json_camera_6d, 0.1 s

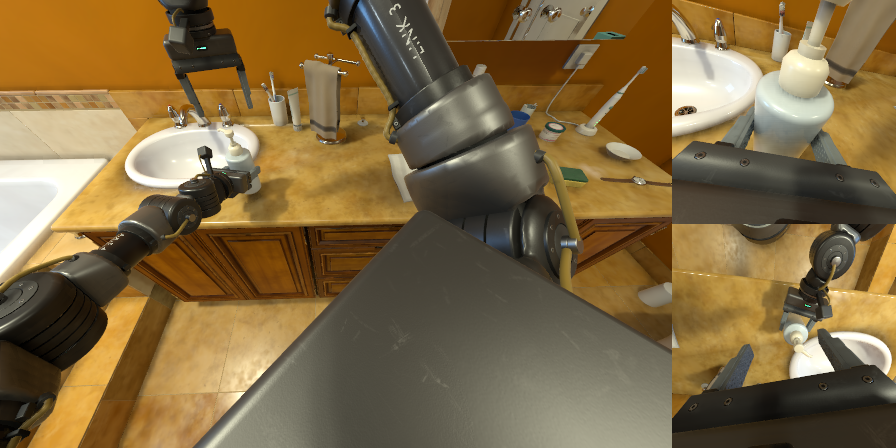R -237 -253 491, 0 61 79, -93 29 -22, 90. L -277 -167 700, 15 -52 84, 99 12 -10, 68. Camera 544, 0 -61 -79
{"right": {"position": [-0.237, -0.253, 0.491], "rotation": [0.364, 0.737, -0.570, -0.932, 0.289, -0.221], "gripper": 0.090}, "left": {"position": [-0.277, -0.167, 0.700], "rotation": [0.050, -0.843, -0.535, 0.987, 0.122, -0.100], "gripper": 0.068}}

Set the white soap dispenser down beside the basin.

{"right": {"position": [-0.237, -0.252, 0.491], "rotation": [0.364, 0.737, -0.570, -0.932, 0.289, -0.221], "gripper": 0.090}, "left": {"position": [-0.286, -0.165, 0.721], "rotation": [0.037, -0.844, -0.535, 0.993, 0.091, -0.075], "gripper": 0.059}}
